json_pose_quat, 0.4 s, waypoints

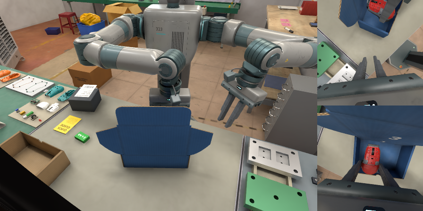R 619 80 112, 0 0 -100, 18 -98 0, 68. L 569 280 140, 3 -17 -98, -75 -66 9, 26. Base. Camera 1077 146 595, -76 -17 -63, -21 98 -1
{"right": {"position": [0.619, 0.080, 0.112], "rotation": [0.001, 0.996, 0.092, 0.000], "gripper": 0.068}, "left": {"position": [0.569, 0.280, 0.140], "rotation": [0.073, 0.908, -0.409, 0.049], "gripper": 0.026}, "base": [0.000, 0.000, 0.000]}

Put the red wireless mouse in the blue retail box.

{"right": {"position": [0.622, 0.081, 0.042], "gripper": 0.065}}
